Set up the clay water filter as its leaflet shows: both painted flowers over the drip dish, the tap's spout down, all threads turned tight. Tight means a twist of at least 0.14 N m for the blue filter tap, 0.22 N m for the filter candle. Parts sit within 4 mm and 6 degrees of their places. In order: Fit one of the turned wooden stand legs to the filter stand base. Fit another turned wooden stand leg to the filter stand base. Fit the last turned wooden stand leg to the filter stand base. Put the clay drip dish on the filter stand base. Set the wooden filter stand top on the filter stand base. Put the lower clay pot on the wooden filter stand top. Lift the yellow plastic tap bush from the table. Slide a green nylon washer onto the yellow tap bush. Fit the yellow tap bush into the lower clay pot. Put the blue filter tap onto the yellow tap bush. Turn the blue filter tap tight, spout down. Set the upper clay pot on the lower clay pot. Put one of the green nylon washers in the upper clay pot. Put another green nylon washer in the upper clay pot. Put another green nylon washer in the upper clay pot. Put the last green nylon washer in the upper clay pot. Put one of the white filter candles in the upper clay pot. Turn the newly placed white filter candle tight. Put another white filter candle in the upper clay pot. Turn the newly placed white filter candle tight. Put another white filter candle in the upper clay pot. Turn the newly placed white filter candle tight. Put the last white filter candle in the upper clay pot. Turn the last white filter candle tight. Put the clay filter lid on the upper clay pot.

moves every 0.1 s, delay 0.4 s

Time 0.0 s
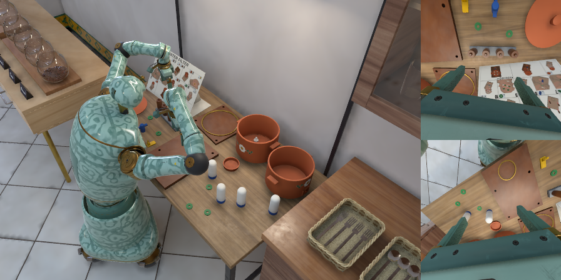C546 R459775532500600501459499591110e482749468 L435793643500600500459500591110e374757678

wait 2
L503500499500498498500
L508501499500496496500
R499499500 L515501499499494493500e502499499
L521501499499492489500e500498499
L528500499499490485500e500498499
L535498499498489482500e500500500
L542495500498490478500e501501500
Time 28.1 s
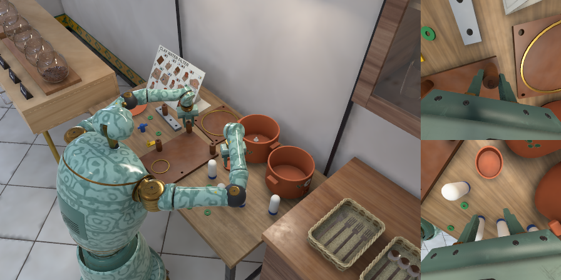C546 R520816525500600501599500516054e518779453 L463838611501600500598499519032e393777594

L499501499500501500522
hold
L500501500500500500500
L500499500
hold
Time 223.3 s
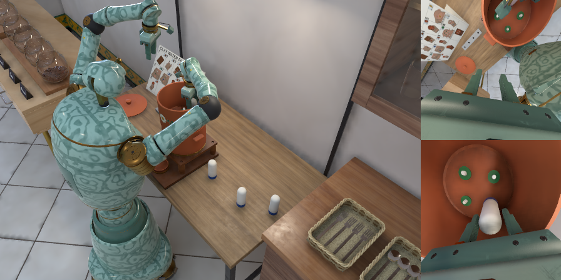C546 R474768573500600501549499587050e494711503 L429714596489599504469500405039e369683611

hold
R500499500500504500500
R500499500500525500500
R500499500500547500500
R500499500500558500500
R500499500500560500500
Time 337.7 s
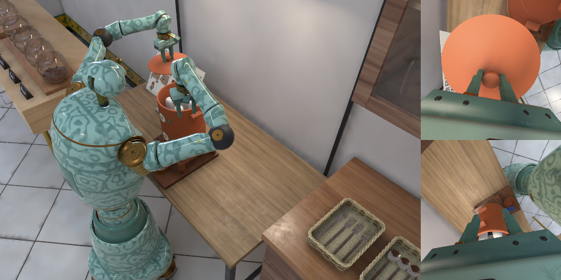C546 R471736524500600501407500464050e504713467 L444751646506600495424502435035e371708628

L521465451
L517469448501500501500
L514472446
L510477443501500501500
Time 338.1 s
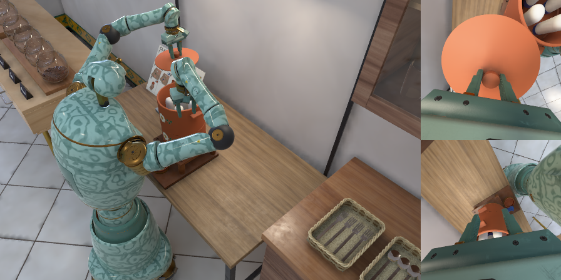C546 R471736524500600501407500464050e504713467 L455735629506600496424502435035e383699619

L505483440501500501500
L500493439501500502500
L497503442502500502500
L494516449502500502500
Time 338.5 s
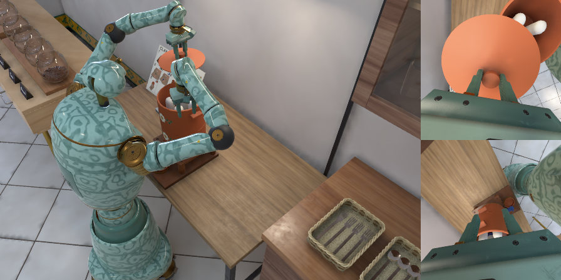C546 R471736524500600501407500464050e504713467 L463724606505600497424502435035e391692608

L493526459501500502500
L494530474
L496527488
L497517496
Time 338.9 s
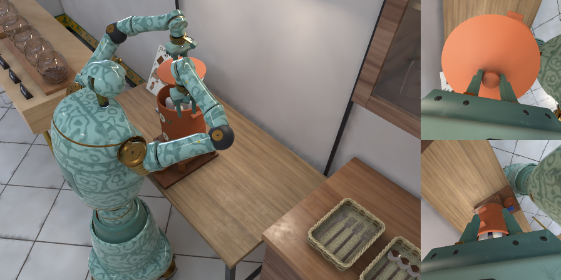C546 R471736524500600501407500464050e504713467 L463726581502600500424502435035e395690602

hold
hold
hold
hold
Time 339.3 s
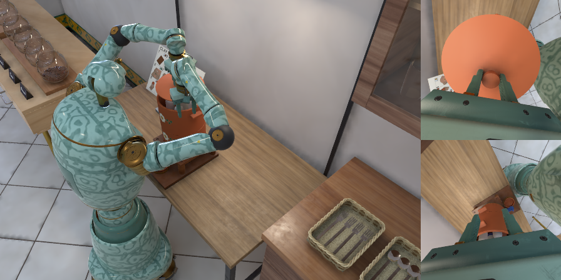C546 R471736524500600501407500464050e504713467 L461737574501600500424501435035e397695606

hold
L499508500
L499518500
L499521500
L499518500
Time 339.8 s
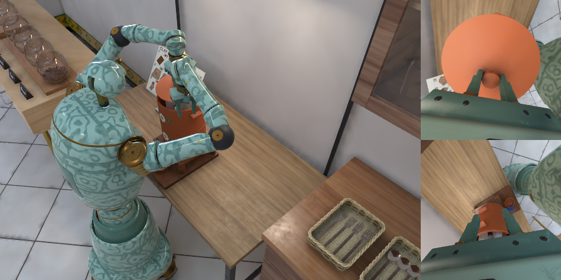C546 R471736524500600501407500464050e504713467 L461737574501600500424501435035e397695606

L499513499
L499508499
L499503500
hold
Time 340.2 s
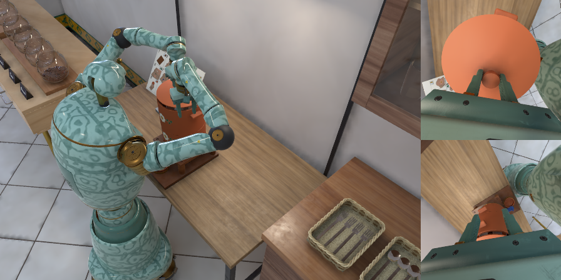C546 R471736524500600501407500464050e504713467 L461746574501600500424501435035e398699609

hold
L499499499
L499501499500500500519
hold
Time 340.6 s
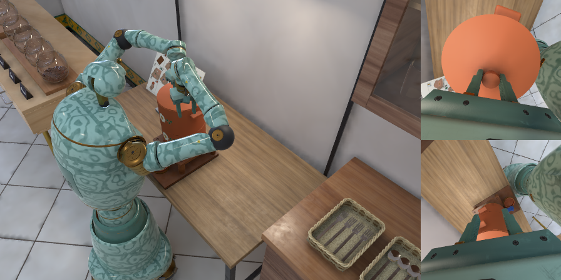C546 R471736524500600501407500464050e504713467 L461749574501600500424501435035e398701610

hold
hold
hold
hold
L500487500
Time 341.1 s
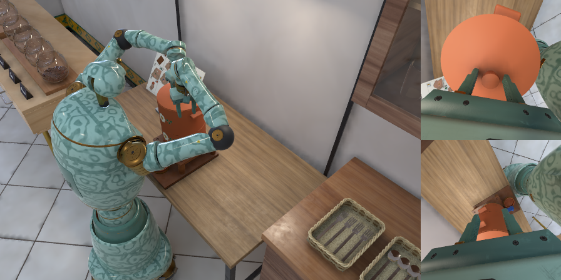C546 R471736524500600501407500464050e504713467 L461749574501600500424501435054e398701610

L500474500
L499464499
L499459499
L499457499
L500459499
L499464500
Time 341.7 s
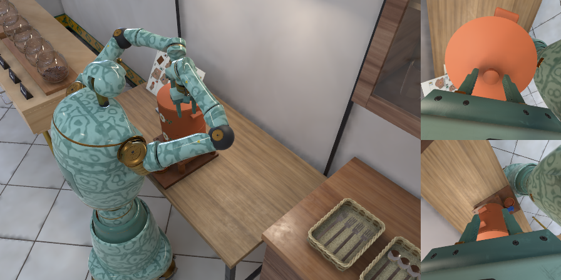C546 R471736524500600501407500464050e504713467 L461743574501600500424501435054e397696607

L499471500
L499483500
hold
hold
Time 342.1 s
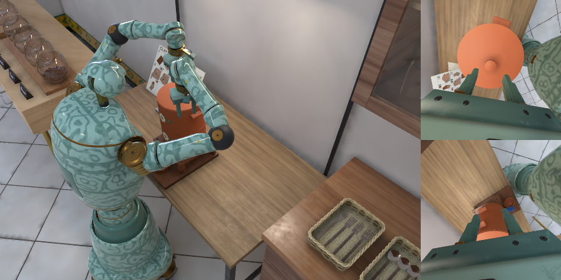C546 R471736524500600501407500464050e504713467 L461725574501600500424501435054e395688599

hold
hold
hold
hold
